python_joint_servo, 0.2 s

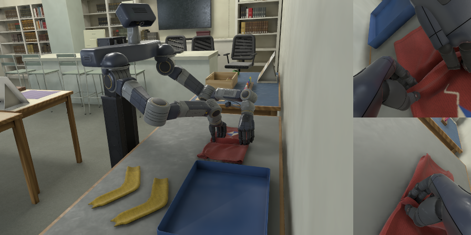R joints 16 71 -97 76 102 -51 -50, 435 73 18, 0 1 -100, -18 98 1, 2, tips 18 42 121, 23 60 126, 4 58 125, -13 54 122, -28 55 109. L joints 25 54 -55 58 75 -76 -63, 573 97 18, 0 0 -100, -18 98 0, 2, tips 14 -33 124, 21 -50 126, 3 -51 126, -13 -47 121, -28 -49 109. Torso joints 550. Base. Camera 934 -1154 599, -48 82 -32, 87 49 -5
right.servo_j([0.283, 1.244, -1.696, 1.323, 1.774, -0.893, -0.881])
right.gripper.move(0.002)
right.move_thumb(0.018, 0.042, 0.121)
right.move_index(0.023, 0.060, 0.126)
right.move_middle(0.004, 0.058, 0.125)
right.move_ring(-0.013, 0.054, 0.122)
right.move_little(-0.028, 0.055, 0.109)
left.servo_j([0.431, 0.947, -0.961, 1.008, 1.301, -1.331, -1.098])
left.gripper.move(0.002)
left.move_thumb(0.014, -0.033, 0.124)
left.move_index(0.021, -0.050, 0.126)
left.move_middle(0.003, -0.051, 0.126)
left.move_ring(-0.013, -0.047, 0.121)
left.move_little(-0.028, -0.049, 0.109)
torso.move(0.550)
base.move(0.000, 0.000, 0.000)

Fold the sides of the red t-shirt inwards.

right.servo_j([0.281, 1.240, -1.701, 1.318, 1.771, -0.895, -0.884])
right.gripper.move(0.000)
right.move_thumb(0.019, 0.066, 0.109)
right.move_index(0.020, 0.040, 0.117)
right.move_middle(0.004, 0.047, 0.120)
right.move_ring(-0.012, 0.052, 0.122)
right.move_little(-0.027, 0.054, 0.109)
left.servo_j([0.427, 0.946, -0.962, 0.998, 1.301, -1.328, -1.102])
left.gripper.move(0.000)
left.move_thumb(0.020, -0.069, 0.107)
left.move_index(0.019, -0.030, 0.116)
left.move_middle(0.005, -0.040, 0.120)
left.move_little(-0.028, -0.050, 0.109)
